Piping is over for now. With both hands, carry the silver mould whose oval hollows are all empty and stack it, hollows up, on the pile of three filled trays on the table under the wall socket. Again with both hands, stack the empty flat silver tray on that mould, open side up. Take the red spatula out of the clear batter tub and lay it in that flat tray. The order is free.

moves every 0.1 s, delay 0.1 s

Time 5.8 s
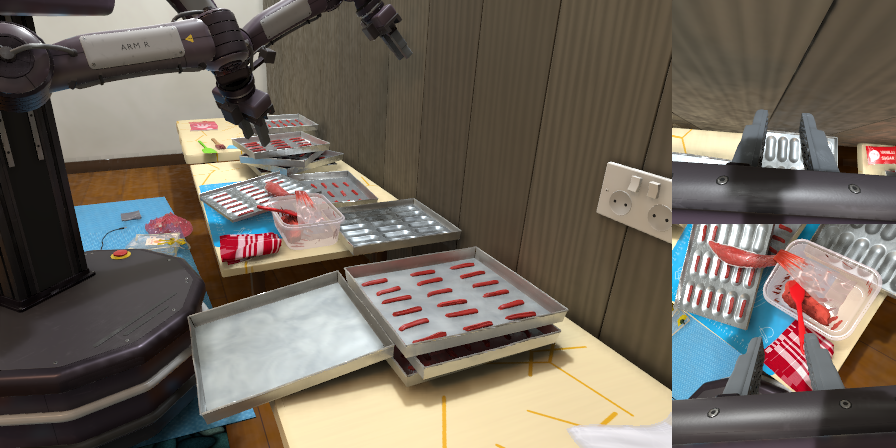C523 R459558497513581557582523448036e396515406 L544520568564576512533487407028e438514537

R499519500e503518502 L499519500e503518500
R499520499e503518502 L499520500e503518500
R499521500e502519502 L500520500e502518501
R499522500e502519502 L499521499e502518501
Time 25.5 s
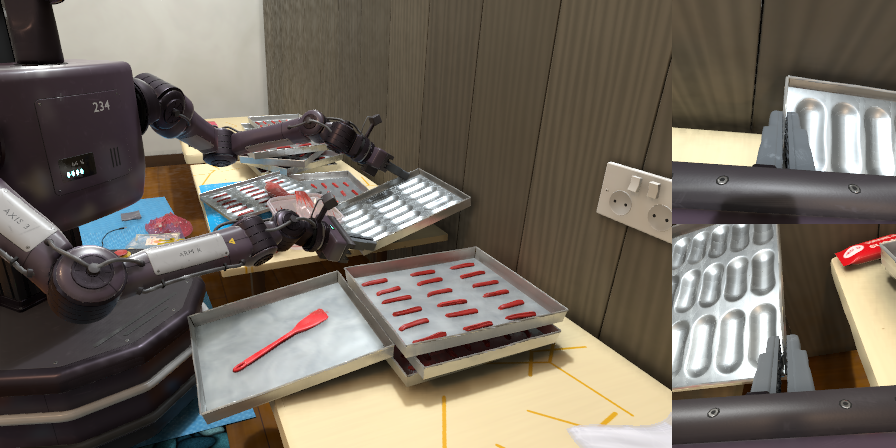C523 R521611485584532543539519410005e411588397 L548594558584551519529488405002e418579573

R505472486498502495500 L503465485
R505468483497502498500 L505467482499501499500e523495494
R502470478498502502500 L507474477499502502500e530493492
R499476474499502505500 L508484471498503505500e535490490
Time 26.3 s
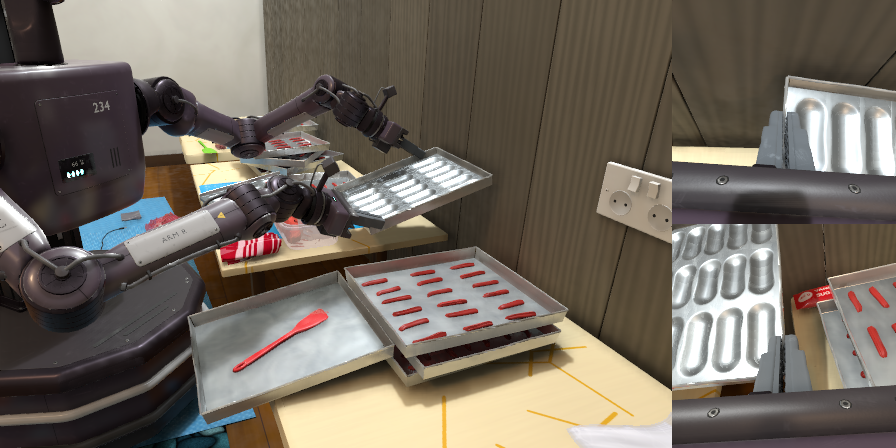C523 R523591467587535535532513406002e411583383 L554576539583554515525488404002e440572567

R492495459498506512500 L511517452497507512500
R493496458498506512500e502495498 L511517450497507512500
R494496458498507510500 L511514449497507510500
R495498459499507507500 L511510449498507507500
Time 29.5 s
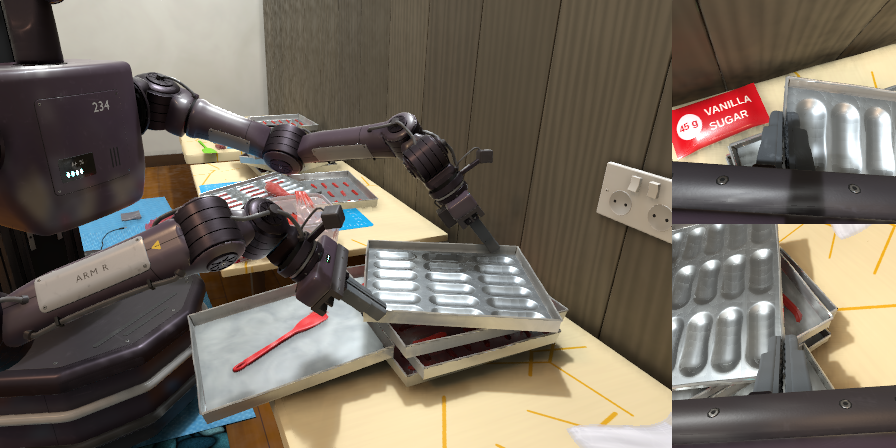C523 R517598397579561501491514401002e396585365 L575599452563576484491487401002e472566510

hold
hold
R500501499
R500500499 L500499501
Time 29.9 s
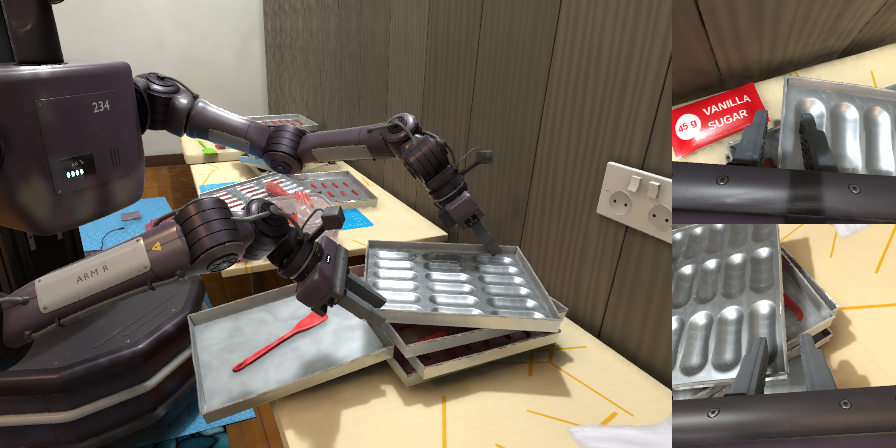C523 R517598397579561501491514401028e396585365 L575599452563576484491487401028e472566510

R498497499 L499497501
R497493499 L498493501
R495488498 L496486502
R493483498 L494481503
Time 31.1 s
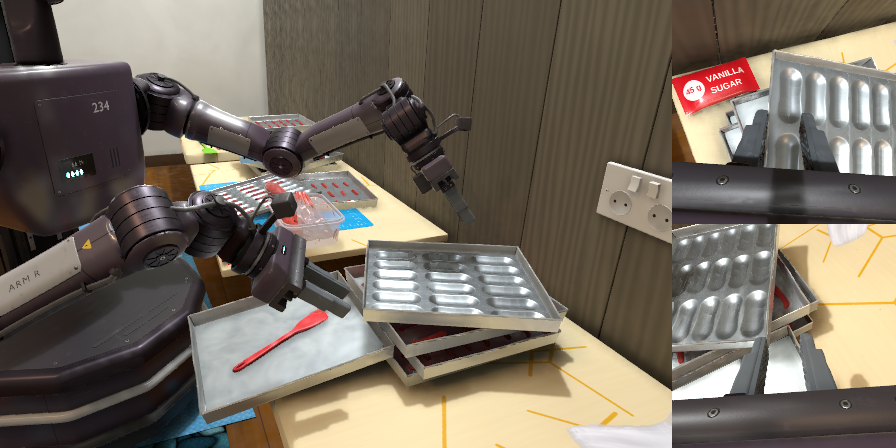C523 R504590391582557509501515401028e384587358 L561584453555579475489476403028e471568511

R492504496500498498500 L490500498498501502500
R492505496501498499500 L490500498498501502500
R492504496501498499500 L491500499498501503500
R492505496500497499500 L491499498498501502500
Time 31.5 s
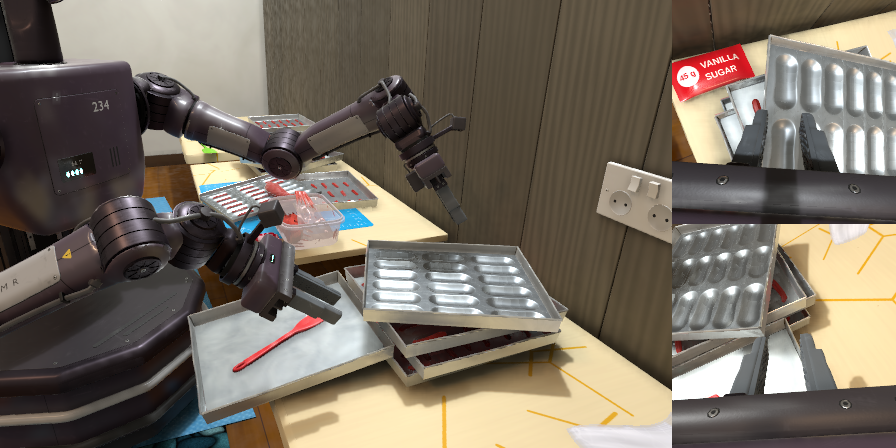C523 R501591389583555511503515401028e379587356 L558584452553580472489473404028e471569511

R493504496500497498500 L492491494497501500500e505488510
R492504495 L492490492497501500500e510470528
R489505495500498498500 L487501501497501504500e509463539
R478512488501494496500 L471508504494502509500e503473538
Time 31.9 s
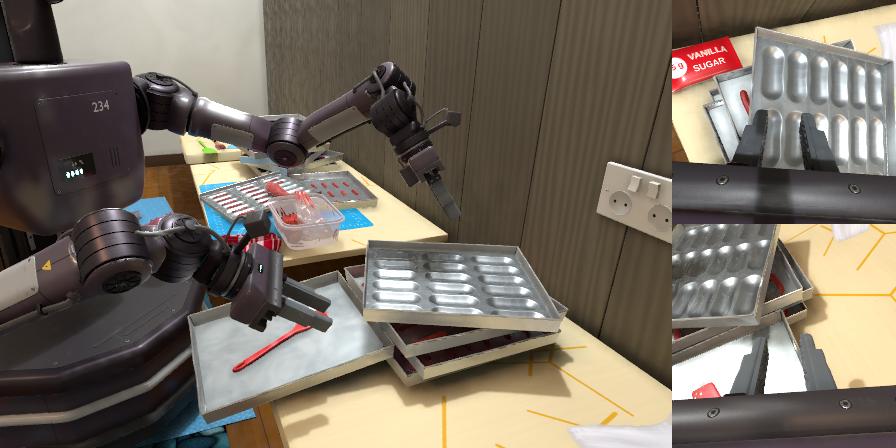C523 R498593387583554514507516401028e374588354 L554581449551579467488469406028e472563516

R465519481501490494500 L456503499490503512500e497487534
R459520478501489492500 L448498494488504513500e494492532
R459520479501489492500 L448499493489503513500e493492530
R463518481501490493500 L449503493493500511500e493489527
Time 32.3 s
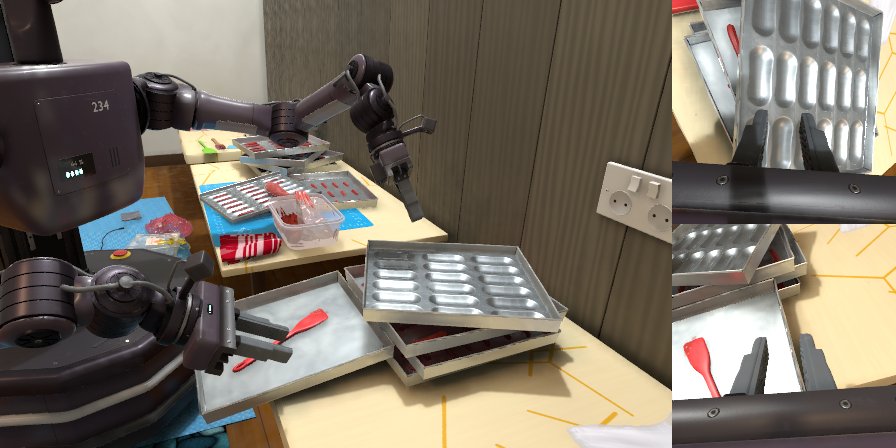C523 R482601379585545528523515404028e353587350 L534583449535581453491453412028e471556532

R469515484501492493500 L449507493498498508500e495486520
R478512488501494495500 L450513494504494505500e499483510
R486508493500496497500 L451518494509491503500e504480498
R493504496 L451521494512489503500e509475485
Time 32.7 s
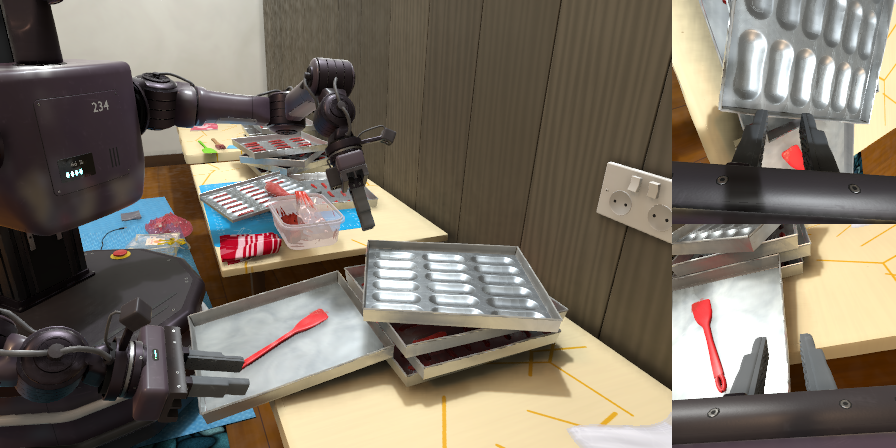C523 R470606372585537538535514407028e336581348 L512587445530585456502453412028e469551542

Re497497499 L451522494514488502500e512462474
L452522494514488501500e511451464
L453521496514488501500e507446456
L457520498513489501500e502452452
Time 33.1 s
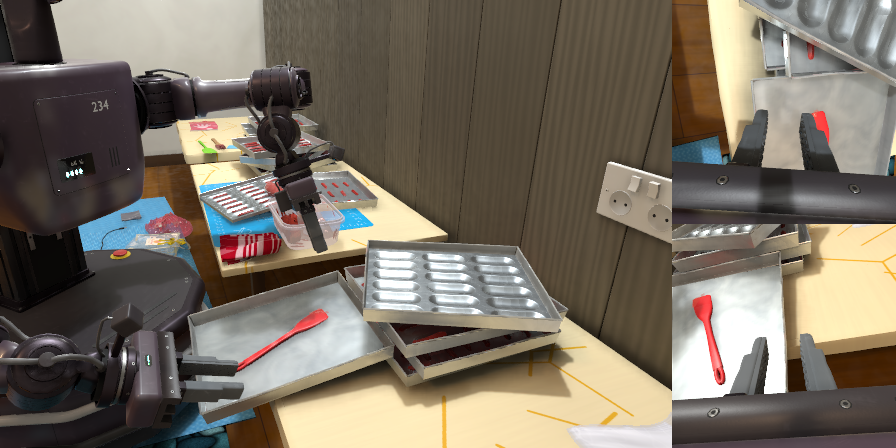C523 R469607372585537538536513408028e335580348 L491596442533592479519472406028e474536531

L464517499511491501500e497463454
L474512499508493501500e495473465
L483508499505495501500e494480476
L492504499
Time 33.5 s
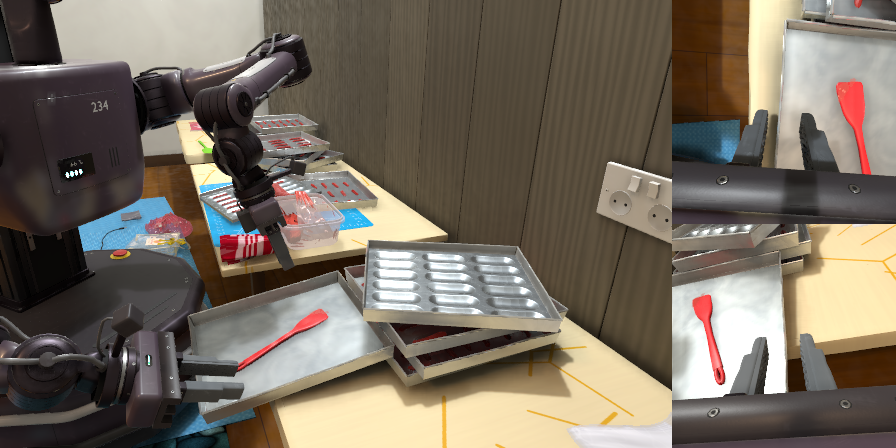C523 R469607372585537538536513408028e335580348 L477602442534594497531486406028e473519511

hold
hold
hold
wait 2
R500501499
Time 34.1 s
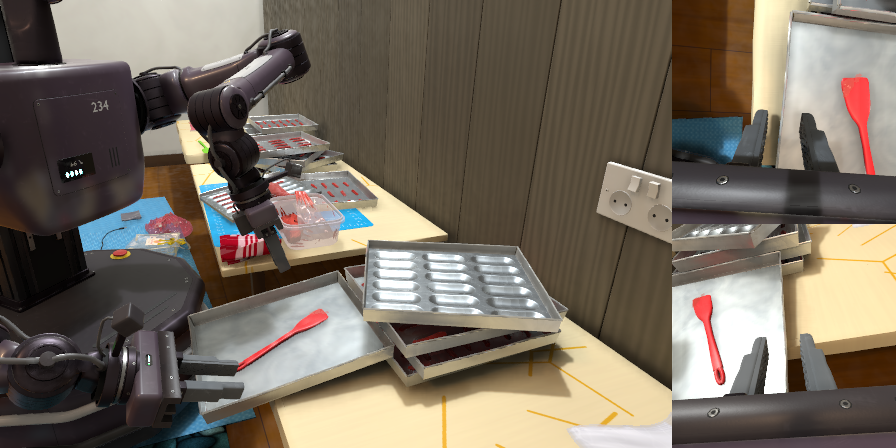C523 R469607372585537538536513408028e335580348 L476603442533594498533487406028e473517508

hold
L499501500
R499501500
hold
R500505501 L500505499e499497499
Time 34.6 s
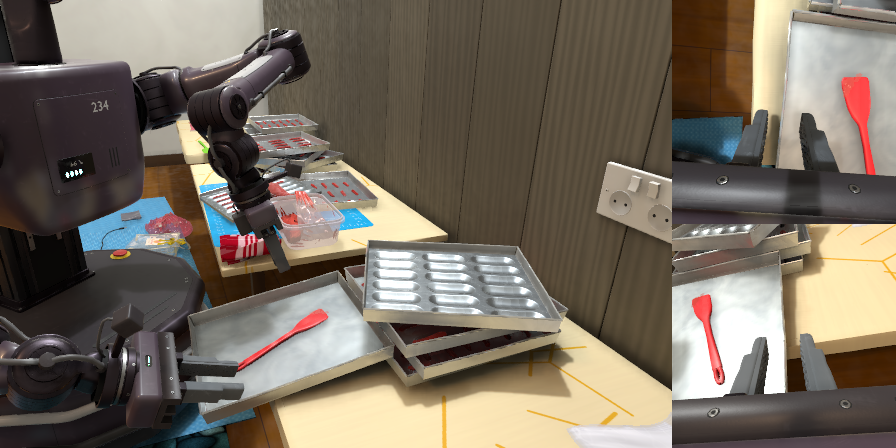C523 R469607371585537538536513408028e335580348 L476603442533594498532487406028e473517508

R502510502 L501511498e499496498
R503516503 L502518498e498496494
R503520504 L502523498e498495492
R503519504 L502521497e497495490
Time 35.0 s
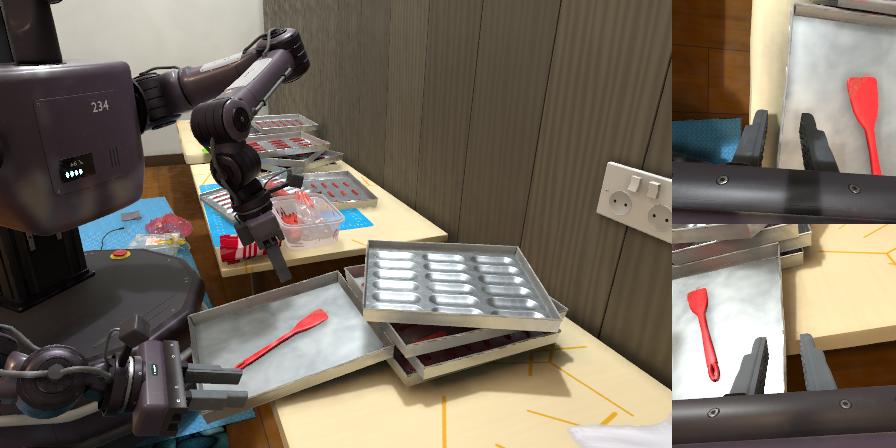C523 R470611372585537538536513408028e336582349 L476607441533594498532487406028e472517506

R502516503500500500472 L502517498500500500472e499499494
R501512501 L500513499e500502497
R500507501 L500508499
hold
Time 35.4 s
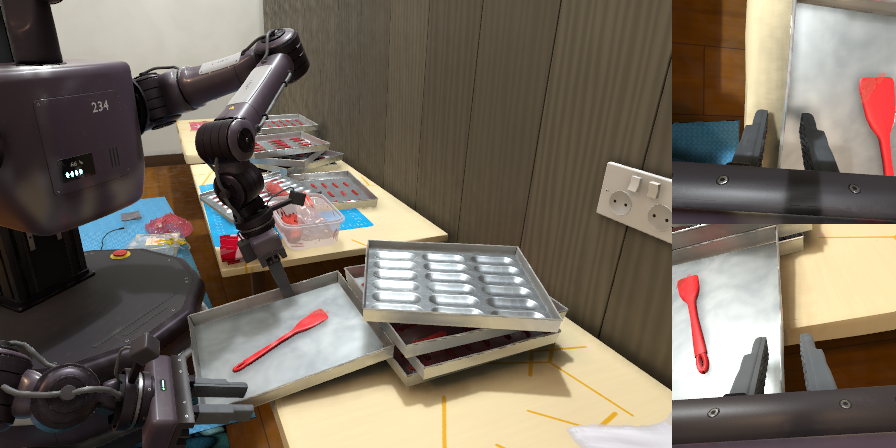C523 R471618374585537538536513408028e337585351 L477616440533594499532487406022e472517503

L500501500
R500501500
hold
R500501499500500500500
hold
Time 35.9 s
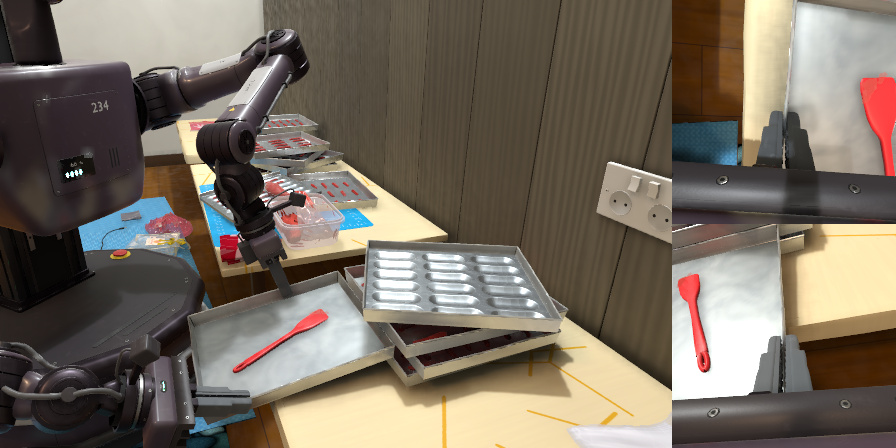C523 R471618374585537538536514408003e337585351 L477616440533594498532486406002e472517503

hold
R497501499 L497500499
R494500497 L493500498
R489498496 L488498496
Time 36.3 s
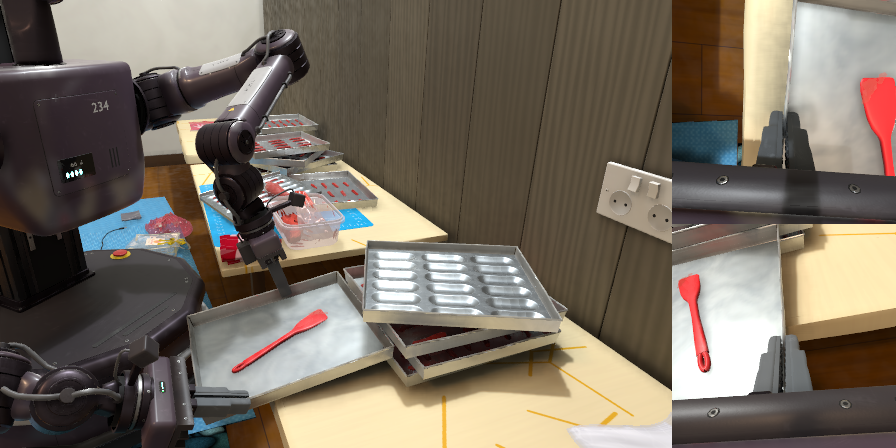C523 R470619374584537539536515408003e337585351 L476616440533594498532486406003e472517503

R485496494 L484496495e494488488
R480494492 L479493493e490481483
R477491491 L477491492e490482483
R478487492 L478487493e488480486
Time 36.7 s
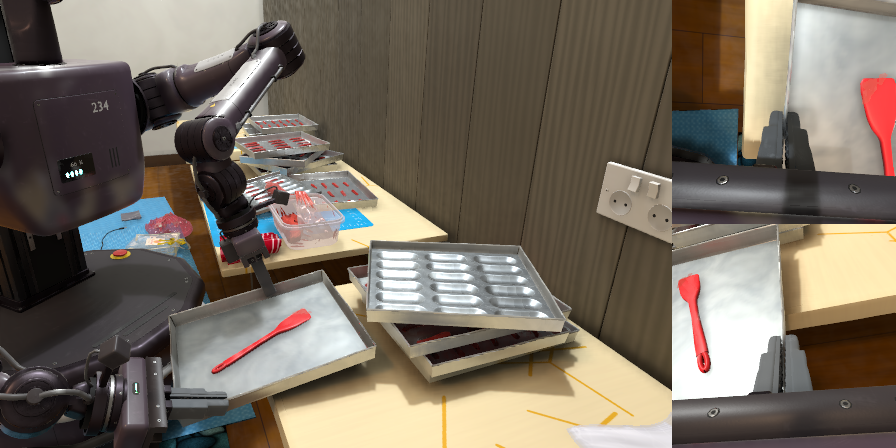C523 R462616371584537539536515408003e331580349 L469613437533594498533486406002e470513498

R482482493 L481482495e485474490
R487475495 L487475496e481467496
R494470497 L493470498e482468504
R502468500 L501468501e488476514
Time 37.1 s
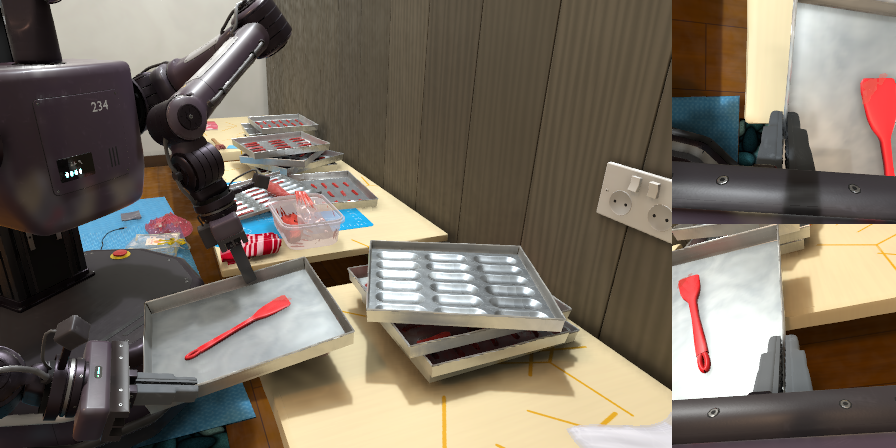C523 R455606368585537538536514408003e323569347 L462604434533594498532486406002e464503493

R509468501499500501500 L509469502500500501500e493483520
R517474503498501502500 L518476504500501502500
R523480504498501502500e526513494 L525483506500501502500
R529485505499501503500e535533500 L531488507500500503500
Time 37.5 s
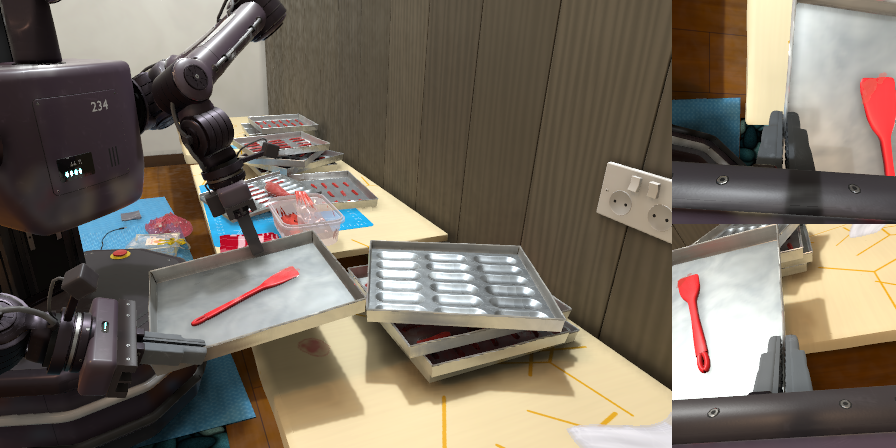C523 R459594369584539538535514408003e326564343 L466592435531595497532486406002e461496501

R534487507499501503500e547535502 L536490509500500504500
R539488509498501503500e553526501 L541492510499501504500
R542488510498502503500 L544493511499501504500
R543489511498502503500 L546493511499501504500
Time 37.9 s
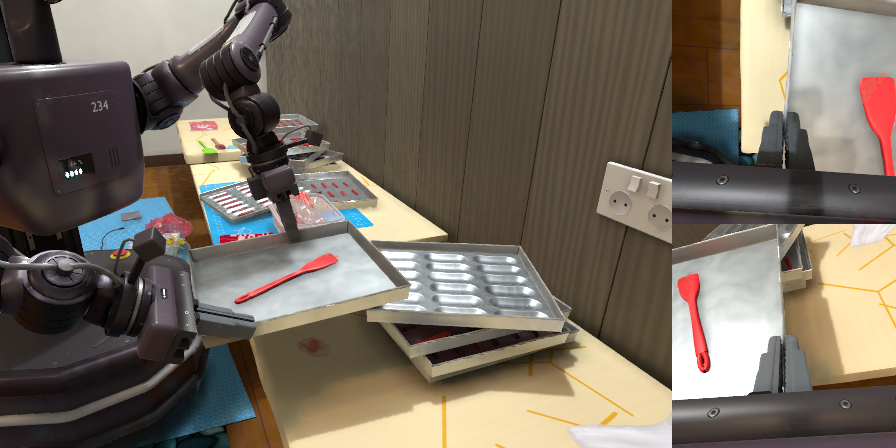C523 R474588373582545536533515407003e345577344 L482587439526596494531486406002e463497512

R544491511498501502500 L547495511500501504500
R545494511499501501500 L547497511500501503500
R545497511499501500500 L547499512
R545499511499502499500 L547500512501501500500
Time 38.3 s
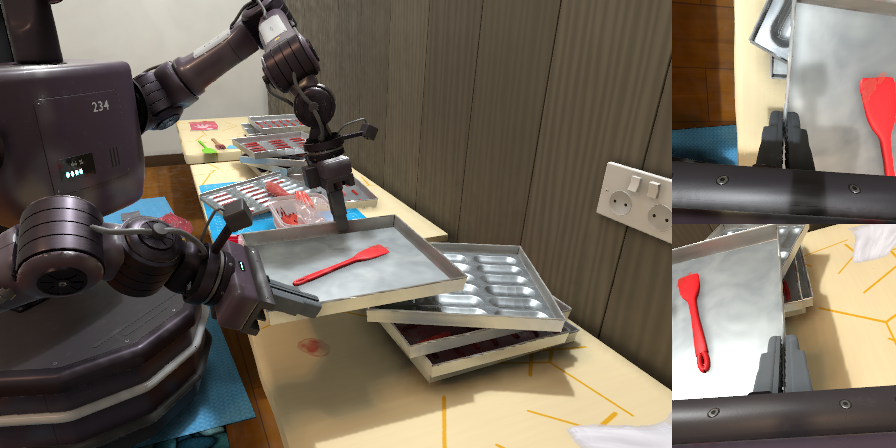C523 R494584379580550534531514406003e370579346 L503585444521598492530486406002e464500517

R544502511 L548502512501501500500
R545502511500502499500 L548502511501501499500
R545502511 L548502511501501499500e508515486
R543503510499502499500 L546503511501501499500
